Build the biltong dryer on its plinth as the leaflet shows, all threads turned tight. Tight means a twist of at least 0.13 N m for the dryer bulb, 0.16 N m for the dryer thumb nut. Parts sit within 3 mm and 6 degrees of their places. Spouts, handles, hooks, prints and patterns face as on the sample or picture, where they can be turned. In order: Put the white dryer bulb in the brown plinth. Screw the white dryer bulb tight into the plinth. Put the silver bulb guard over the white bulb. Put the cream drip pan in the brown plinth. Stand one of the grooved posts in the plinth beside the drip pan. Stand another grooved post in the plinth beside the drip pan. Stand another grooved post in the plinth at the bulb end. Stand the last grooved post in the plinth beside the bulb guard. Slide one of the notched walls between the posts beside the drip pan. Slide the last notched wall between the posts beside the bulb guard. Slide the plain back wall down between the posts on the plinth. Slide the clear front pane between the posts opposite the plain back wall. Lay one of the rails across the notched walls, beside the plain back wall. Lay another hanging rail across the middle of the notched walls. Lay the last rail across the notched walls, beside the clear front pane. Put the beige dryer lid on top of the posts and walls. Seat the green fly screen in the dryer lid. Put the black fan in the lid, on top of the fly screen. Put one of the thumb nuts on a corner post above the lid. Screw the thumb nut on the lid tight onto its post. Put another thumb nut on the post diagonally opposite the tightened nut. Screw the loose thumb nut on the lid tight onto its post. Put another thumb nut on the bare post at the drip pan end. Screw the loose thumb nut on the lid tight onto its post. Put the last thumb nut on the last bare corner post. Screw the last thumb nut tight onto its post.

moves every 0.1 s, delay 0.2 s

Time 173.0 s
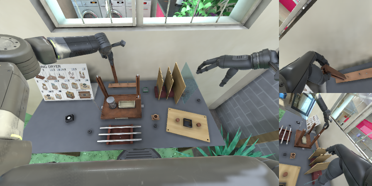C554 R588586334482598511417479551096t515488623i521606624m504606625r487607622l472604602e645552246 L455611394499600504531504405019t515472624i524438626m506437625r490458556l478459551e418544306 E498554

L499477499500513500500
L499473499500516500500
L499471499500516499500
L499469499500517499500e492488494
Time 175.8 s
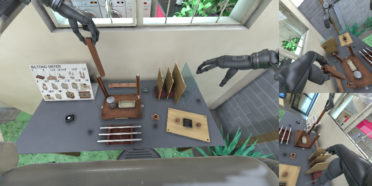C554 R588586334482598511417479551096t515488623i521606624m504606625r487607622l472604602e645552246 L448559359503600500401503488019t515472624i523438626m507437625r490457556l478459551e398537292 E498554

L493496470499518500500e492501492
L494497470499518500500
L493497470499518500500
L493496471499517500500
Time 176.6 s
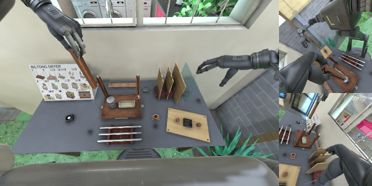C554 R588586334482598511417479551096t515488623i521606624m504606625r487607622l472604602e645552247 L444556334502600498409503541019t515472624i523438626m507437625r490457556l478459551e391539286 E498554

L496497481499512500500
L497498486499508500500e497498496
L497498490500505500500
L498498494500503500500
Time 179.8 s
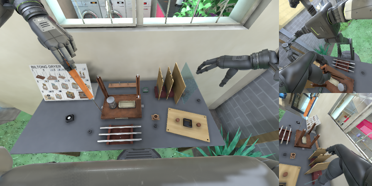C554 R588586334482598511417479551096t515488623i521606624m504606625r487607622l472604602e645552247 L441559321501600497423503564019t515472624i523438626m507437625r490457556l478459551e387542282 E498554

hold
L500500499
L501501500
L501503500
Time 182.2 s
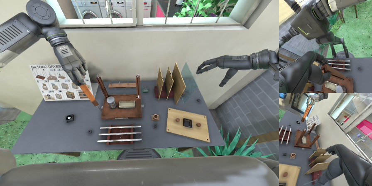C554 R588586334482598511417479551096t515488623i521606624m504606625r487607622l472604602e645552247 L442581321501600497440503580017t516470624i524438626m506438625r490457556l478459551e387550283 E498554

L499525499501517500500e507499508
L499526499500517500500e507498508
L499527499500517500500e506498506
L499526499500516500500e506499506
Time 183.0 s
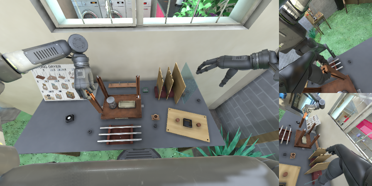C554 R588586334482598511417479551096t515488623i521606624m504606625r487607622l472604602e645552246 L441606320500600498487502599017t516470624i524438626m506438625r490457556l478459551e393550289 E498554

L499519500502501498500
L499513499502500499500
L500509499
L500507499
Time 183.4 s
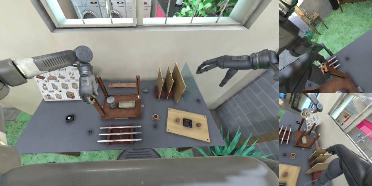C554 R588586334482598511417479551096t515488623i521606624m504606625r487607622l472604602e645552247 L441616321502600500492500600017t516470624i524438626m506438625r490457556l478459551e393553290 E498554

L499507500
L499507500500500500500
L499505499499500501500
L499503499498500502500
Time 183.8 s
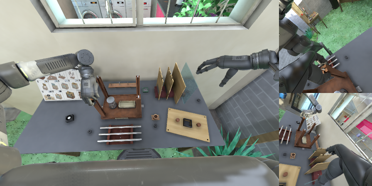C554 R588586334482598511417479551096t515488623i521606624m504606625r487607622l472604602e645552247 L441620321502600501491499600017t516470624i524438626m506438625r490457556l478459551e393555290 E498554

L499501499498500502500
L499500499498500501500
hold
hold
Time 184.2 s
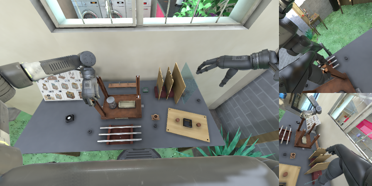C554 R588586334482598511417479551096t515488623i521606624m504606625r487607622l472604602e645552247 L441621320499600498491502600017t515470624i524438626m506438625r490457556l478459551e395556291 E498554

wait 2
Lt501482495i499510497m500508497
Lt501500500i500501500m500501500
Lt500501500i500499500m500499500
Lt500501500i500498500m500498500
Lt500500499i500497500m500497500
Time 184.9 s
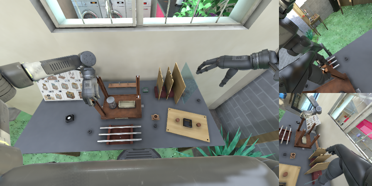C554 R588586334482598511417479551096t515488623i521606624m504606625r487607622l472604602e645552247 L441621320499600497491503600019t515472625i524438626m506438625r490457556l478459551e395557291 E498554

Lt500501500i500497500m500497500
Lt500507500i500492500m500492500r500500503l500501503
Lt500509500i500491500m500492500r500501504
Lt500506500r500502507l501502506
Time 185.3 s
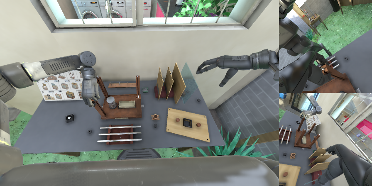C554 R588586334482598511417479551096t515488623i521606624m504606625r487607622l472604602e645552247 L441621320499600497491503600025t515474624i524434626m506434625r490457556l478459551e395557291 E498554

Lt500502500m500497500l500501504
Lr500500504l500500503
Lt500499500r500500502l500500502
Lr500500502
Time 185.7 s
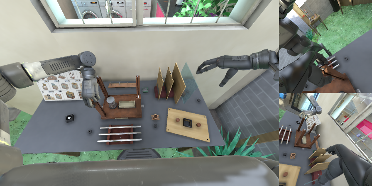C554 R588586334482598511417479551096t515488623i521606624m504606625r487607622l472604602e645552247 L441621320499600497491503600040t515481624i524426626m506426625r490459563l478461557e395557291 E498554

hold
Lr500500502l501500501
Ll501500501
hold
Ll500500501
Ri501500500r500492501l500499501
Ri502500500m501500500r500462496l502480507 Lr500501500
Ri502500500m502500500r502437471l505448498
Rm502500500r502446450l507437471
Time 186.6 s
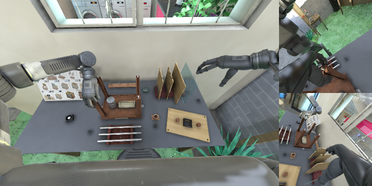C554 R588586334482598511417479551096t515488623i521606624m504606625r487605622l472604602e645552247 L441621320499600497491503600040t515481624i524426626m506426625r490459566l478461560e395557291 E498554

Rr502473451l505458452
Rr501495472
Rl500500482
hold
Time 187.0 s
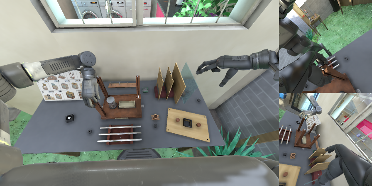C554 R588586334482598511417479551096t515488623i523606624m506606625r489540576l479538579e645552247 L441621320499600497491503600040t515481624i524426626m506426625r490460566l478461560e395557291 E498554

R497501502500499500500t500505501i501491501m500494500r500500499l501501498 L499496499
R494504508500497499500t500511501i501486501m500489500 L499488499
R488509517500493499500t500511501i500486501m500488500 L498479500500498500500
R481514528500489499500t500513500i500489500m500488500 L494472500500494500500e493487494
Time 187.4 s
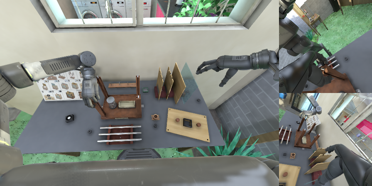C554 R588586334482598511416479551096t515489623i523603625m506605625r490540567l479538561e645552247 L441621320499600497491503600040t515481624i524426626m506426625r490460566l478461560e395556291 E498554

R477519535499487498500t500513500i500489500m500488500 L490473500500489499500e490486491
R474522538499485498500t500513500i500489500m500488500e481494559 L486481501499485498500
R473522539500484498500t500513500i500489500m500488500e475494560 L484488500499483498500
R473521540500484498500t500511500i500488500m500488500e469499560 L483490500499482498500
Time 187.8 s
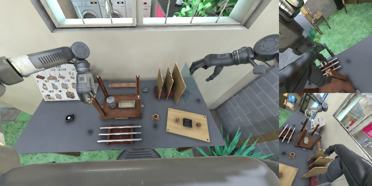C554 R581592345483598507409481538068t515505624i524586626m506589625r490540566l479539560e641548264 L439610320500600498482502598040t515481624i524426626m506426625r490460566l478461560e392551288 E498554

R474523539500485497500t500510500i500488500m500488500 L483493499499482498500
R474523539500485498500t500509500i500494500m500489500 L484493499500481498500
R476520536500486498500t500507500i500496500m500495500 L485492499500481498500
R480517530500488498500t500503500m500497500 L485492499499482498500
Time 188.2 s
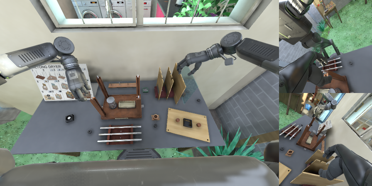C554 R569604362485599502402485515038t515519624i524571626m506574625r490540566l479539560e627549289 L432606320504600496457505590040t515481624i524426626m506426625r490460566l478461560e386550281 E498554

R485511522501491499500t500499500 L484492499499482498500
R490507514501495499500t500504499i500497499m500496499r500501499l500500499 L485492499500482499500
R496504507500498499500t500502500i500500499m500499500l500499500 L486492498500482499500
R499501502i500501500 L486492499499482498500
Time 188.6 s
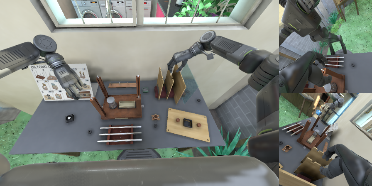C554 R560611375486599499401486496028t515525624i524567626m506568625r490540566l479539560e608555307 L426603320508600497433507574040t515481624i524426626m506426625r490460566l478461560e381550272 E498554

R501499500501500500500 L485492499499482498500
L485492499500482498500
Rr500500501l500501500 L486492499500482498500
R501499499500500500500 L486492500499482498500
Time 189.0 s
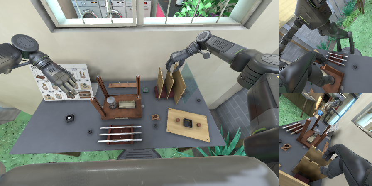C554 R559613378487599499401487494025t515526624i524568625m506567625r490541566l479538560e604556309 L419600320511599499416510553040t515481624i524426626m506426625r490460566l478461560e377551264 E498554

L485492500499482499500
R500499499 L485492499499482499500
L486492499500482498500
L486492499500482498500
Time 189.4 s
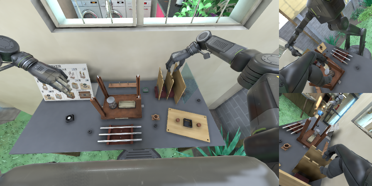C554 R559613378487599499401487494026t515526624i524568625m506567625r490541566l478539560e604556309 L413597320513599501405513528040t515481624i524426626m506426625r490460566l478461560e374551255 E498554

L486492499500482499500
L486492499499482499500
L486491499499482498500
L486491499500482498500
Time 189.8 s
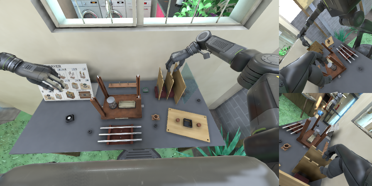C554 R559613378487599499401487494026t515526624i524568625m506567625r490541566l478539560e604556310 L406594320515599504401515500040t515481624i524426626m506426625r490460566l478461560e372551246 E498554

L486492499500482498500
L486492499500482499500
L486492499499482499500
L487492499499483498500
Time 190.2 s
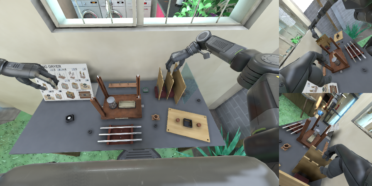C554 R559613378487599499401487494026t515526624i524568625m506567625r490541566l478539560e604556310 L400591320517598508405518473040t515481624i524426626m506426625r490460566l478461560e371551237 E498554

L489493499500485498500
L491494499500487499500
L493495499500490500500
L495495499500492500500
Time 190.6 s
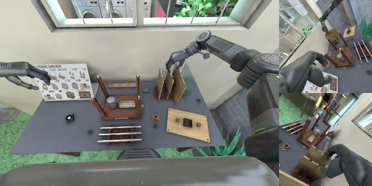C554 R559613378487599499401487494026t515526624i524568625m506567625r490541566l478539560e604556310 L393588321517598511416520450040t515481624i524426626m506426625r490460566l478461560e370552230 E498554

L497496499500495500500
L500498499500498500500
L501499499
hold
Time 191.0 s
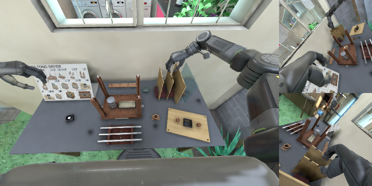C554 R559613378487599499401487494026t515526624i524568625m506567625r490541566l478539560e604556310 L390587321516598513423520440040t515481624i524426626m506426625r490460566l478461560e371552227 E498554

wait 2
R502499499
R503499499 L503498499
R503499499
hold
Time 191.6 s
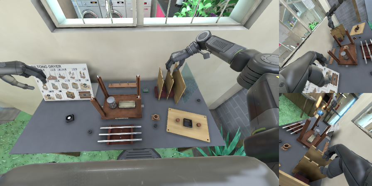C554 R559613378487599499401487494026t515526624i524568625m506567625r490541566l478539560e604556310 L390587321516598513423520439040t515481624i524426626m506426625r490460566l478461560e371552226 E498554

hold
R502505499
R503511499
R503517499
